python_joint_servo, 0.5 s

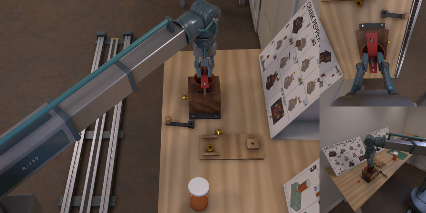R joints 48 98 181 181 0 -98 -48, 595 -606 152, 0 0 -100, 1 100 0, 23. Torso joints 597. Camera -441 -549 1096, 68 7 -73, 3 -100 -7
arm.servo_j([0.838, 1.708, 0.181, 0.181, -0.001, -1.708, -0.833])
arm.gripper.move(0.023)
torso.move(0.597)

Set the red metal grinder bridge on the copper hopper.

arm.servo_j([0.836, 1.692, 0.181, 0.181, -0.001, -1.690, -0.831])
arm.gripper.move(0.012)
